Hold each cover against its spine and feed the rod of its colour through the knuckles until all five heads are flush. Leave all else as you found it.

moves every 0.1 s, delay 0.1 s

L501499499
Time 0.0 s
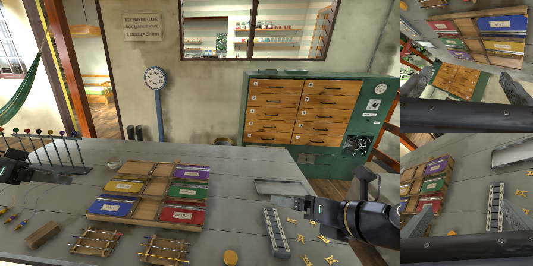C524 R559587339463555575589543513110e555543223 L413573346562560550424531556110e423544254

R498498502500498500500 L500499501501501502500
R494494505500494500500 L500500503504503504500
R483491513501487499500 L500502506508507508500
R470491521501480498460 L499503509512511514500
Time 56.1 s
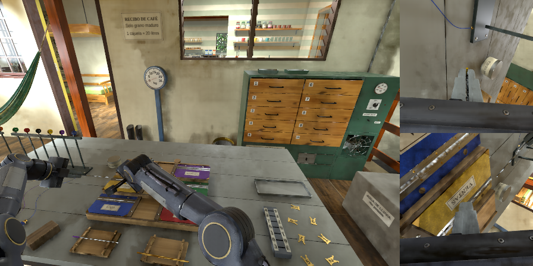C524 R427618398452567557433430526000e516581314 L370620409525566571507426567002e403581305

R502501501 L506502498
L505499498
R501500500
R501500500
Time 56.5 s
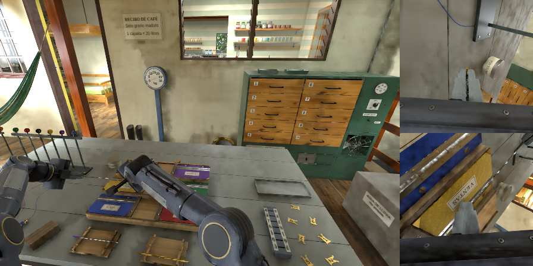C524 R428619398452567557433430526000e516582314 L372621409525566571507426566002e403579304

hold
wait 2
L501499500
L503499500
L506499499
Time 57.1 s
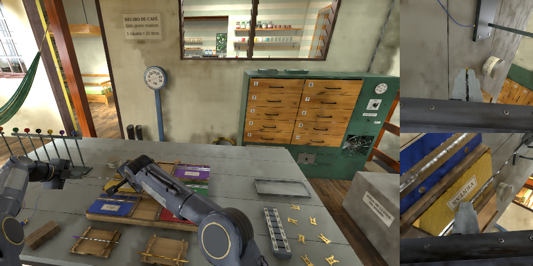C524 R428619399452567557433430526000e516582314 L372621409525566571507426567002e403579304

L507499498
L507499498
hold
hold
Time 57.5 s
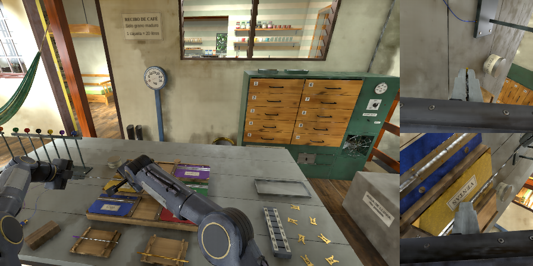C524 R428619399452567557433430526000e516582314 L374621409525566571507426567002e404577303

hold
L504499498
L508499498
L513498498
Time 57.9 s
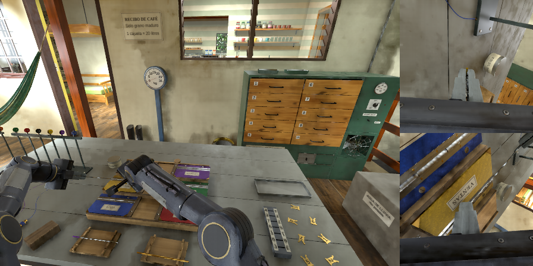C524 R428619399452567557433430526000e516582314 L375621409525566571507426567002e405576303

L516498497
L521499496
L527499496
L530499496
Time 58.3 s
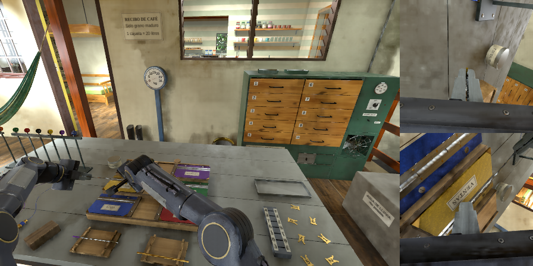C524 R428619399452567557433430526000e516582314 L383621408525566571507426566002e407571300

L532498495
L531498495
L532499496
L531499496
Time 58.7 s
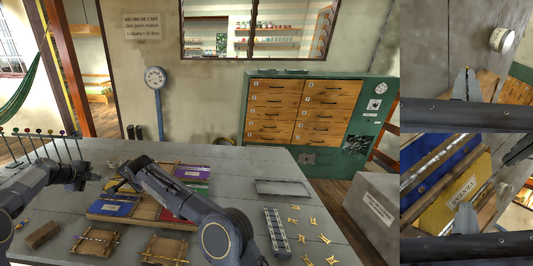C524 R428619399452567557433430526000e516582314 L395621407524566571507426566002e412564296

L525499497500501499514
L516499498
R501500499
hold
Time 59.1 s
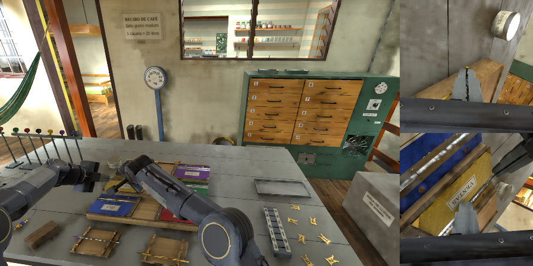C524 R428619399452567557433430526000e516582314 L402621406524566571507426566002e415560293

L501499499500501500500
hold
R501500499
hold
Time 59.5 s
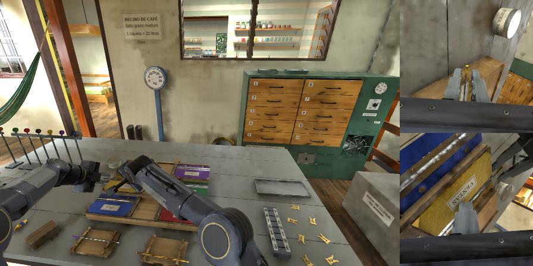C524 R427619399452567557433430526000e515582314 L403621406525566571507426566016e415560294

hold
L499499500
L496499500500499501500
L488500501500496504500
L481500502501492507484
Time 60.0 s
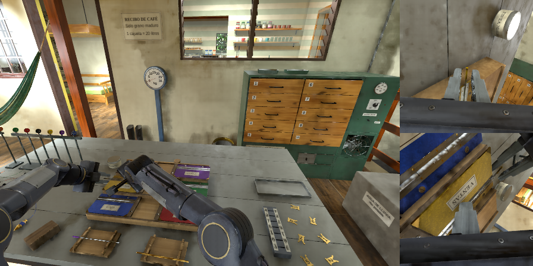C524 R427619399452567557433430526000e515582314 L402621406525566571507426567016e414561294

L483501502501491507500
L488500501501493506500
L495499501501496504500
L499499499
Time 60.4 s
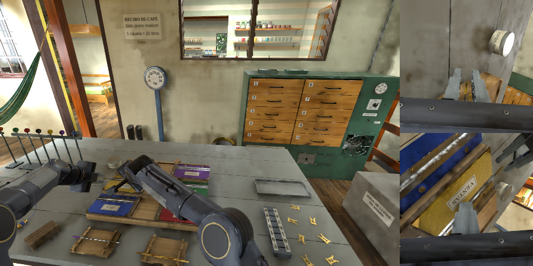C524 R427619399452567557433430526000e515582314 L395622407510567574507426567016e417559294

L503499499
L506499499
L509499498
L511498497
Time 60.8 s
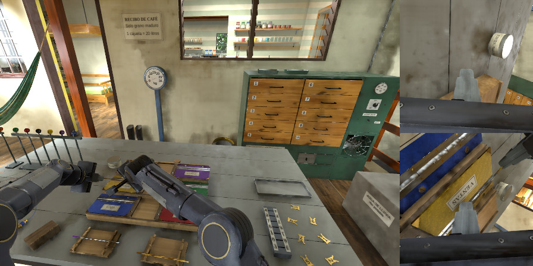C524 R428619399452567557433430526000e515582314 L395622407508567574507426566000e418559294

L512498498
L514499498
L515499498
L515499498
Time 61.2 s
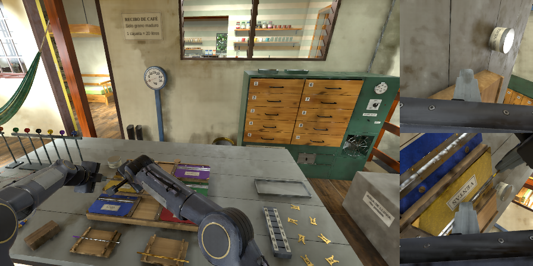C524 R428619399452567557433430526000e516582314 L398622407508567574507425566000e419557293

L515499498
L513499498
L511500498
L509500499
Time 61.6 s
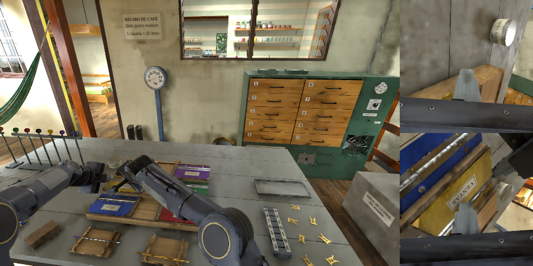C524 R428619399452567557433430526000e516582314 L404622406508567574507425566000e421556292

L505499499
L503499499
L497499500
L491498501
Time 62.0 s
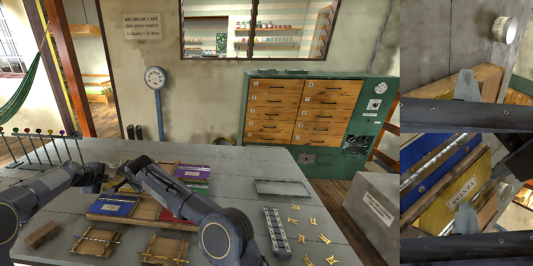C524 R428619399452567557433430526000e516582314 L404622406507567574507425566000e422555292

L490498501
L495499500
hold
L500499499
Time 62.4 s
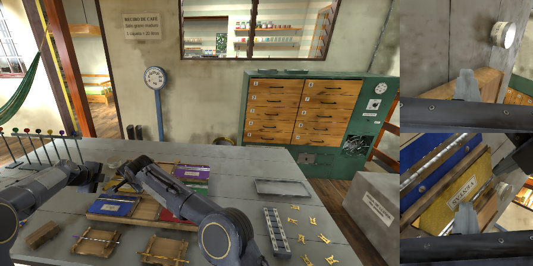C524 R427619399452567557433430526000e515582314 L401622406508567574507426566000e420557293

hold
hold
R501498499 L500495496499503501500
R501495498 L499491491498506503500
R501489495501498499500 L498485483497513505500
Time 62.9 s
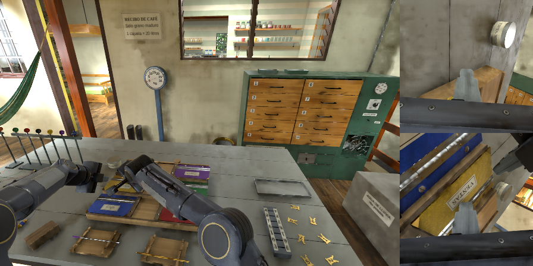C524 R428618399453567557433431526000e515582314 L400621405510568573510426567000e420557292

R501483491501496496500 L499480476496521507500
R501483483502491490500 L501479471496526508500
R501486477504485485515 L504480469496529508500
R502491473505481482500 L505481469498531507500
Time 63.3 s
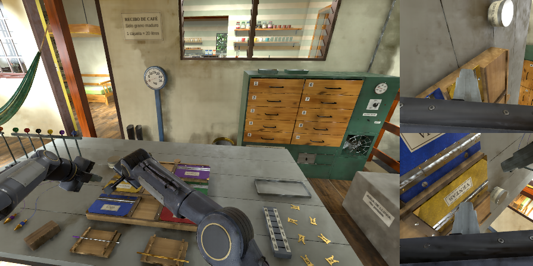C524 R428613394454571554424438517000e515580313 L401613395524573563539433563000e417555287

R503495472505479480500 L505481468500531506500
R503497471504478479500 L506482467501531504500
R503499470504477480500 L507483467502531503500
R502501470503476481500e498498498 L506487469503528501500
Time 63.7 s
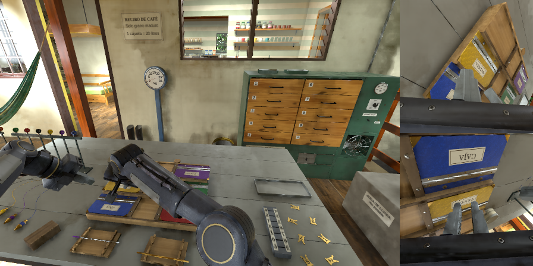C524 R429611382461580546408463485015e515576310 L403606381544576548568437538000e413556284

R502501470503475481500 L506490473504524500500
R503502471502475482500 L504495481503516500500
R503502469501474483500 L503498489501508499500
R503502469501473484500 L502499494500503499500
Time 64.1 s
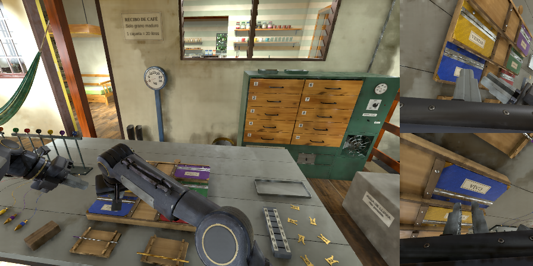C524 R429612369468588536414490449015e514575308 L404603372556574536576436513000e411557282

R503503470500473485500
R503504469500472485500
R502505469499472486500
R502506469498472487500
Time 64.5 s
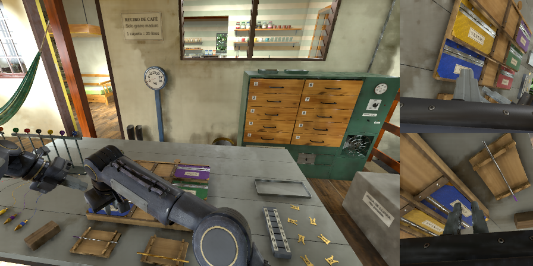C524 R431614356477594525442507419015e513573306 L405603371557574535576436512000e410557282

R503507470498472488500
R503507472498475490500
R502508474498479492500
R501507481498486495500
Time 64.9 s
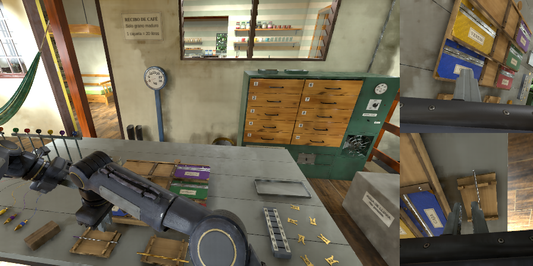C524 R431617344485598515480511403015e511573304 L405603371557574535576436512000e410557282

R501505488499494497500
R501502494499498499500
hold
hold
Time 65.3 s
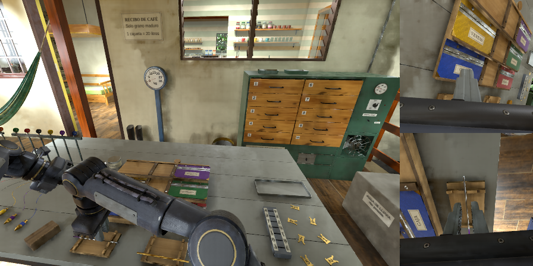C524 R431619340487599512489510401015e511573304 L405603371557574535576436512000e410557282

hold
R499508500501501500500
R498517500
R498519501500501500500
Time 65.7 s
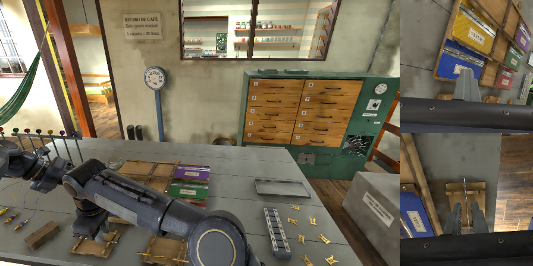C524 R431622340488598512489511401015e511573304 L405603371557574535576436512000e410557282

R499515501
R500509500
R500504500
hold
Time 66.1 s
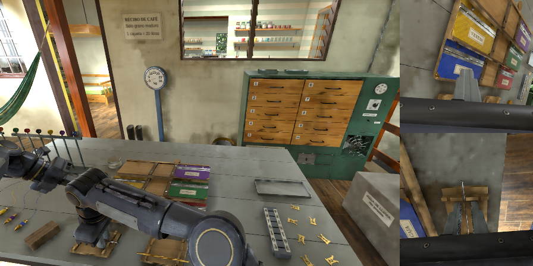C524 R430628340488599512488511401015e511575305 L405603371557574535576436512000e410557282

hold
R501499499500500500485
hold
hold
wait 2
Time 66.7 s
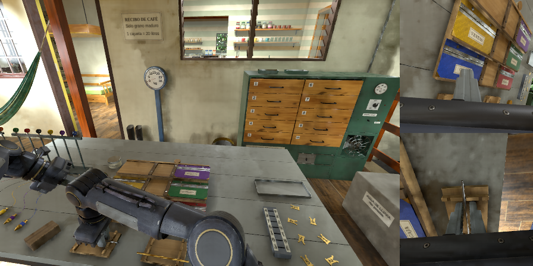C524 R430628341488599512488510401003e510575306 L405603371557574535576436512000e410557282

hold
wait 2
R502496499e501503503
R504492501500501500500e502502502
R512486507500506501500 L503499500
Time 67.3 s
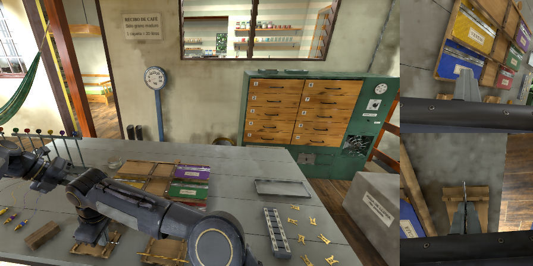C524 R430627341488599512488510401002e511575306 L405603371557574535576436512000e410557282

R520481512500512501500 L506498502
R528481518500520501500 L516496507
R531484521501526501500 L527496513
R534486522501529501500 L540498521
